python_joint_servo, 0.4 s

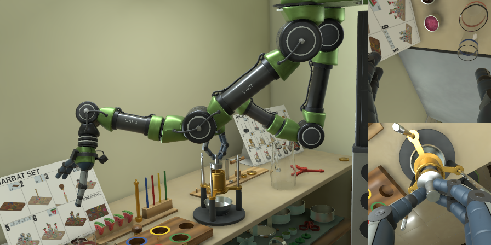R joints -21 3 121 15 -88 159, 462 -43 250, -3 -3 -100, -68 -73 4, 7, tips 0 -11 144, 12 13 146, -12 12 146. L joints 20 45 58 -27 -101 -46, 728 506 275, 47 14 -87, -80 49 -35, 126, tips 0 75 145, 12 -74 147, -12 -74 147. Torso joints 752. Base. Camera -213 1584 744, 44 -88 -20, -90 -43 -5
right.servo_j([-0.373, 0.046, 2.104, 0.266, -1.544, 2.775])
right.gripper.move(0.007)
right.move_thumb(0.000, -0.011, 0.144)
right.move_index(0.012, 0.013, 0.146)
right.move_middle(-0.012, 0.012, 0.146)
left.servo_j([0.351, 0.789, 1.008, -0.476, -1.770, -0.810])
left.gripper.move(0.126)
left.move_thumb(0.000, 0.075, 0.145)
left.move_index(0.012, -0.074, 0.147)
left.move_middle(-0.012, -0.074, 0.147)
torso.move(0.752)
base.move(0.000, 0.000, 0.000)

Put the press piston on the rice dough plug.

right.servo_j([-0.379, 0.055, 2.073, 0.255, -1.551, 2.777])
right.gripper.move(0.000)
right.move_thumb(0.000, 0.002, 0.138)
right.move_index(0.012, 0.000, 0.141)
right.move_middle(-0.012, 0.001, 0.141)
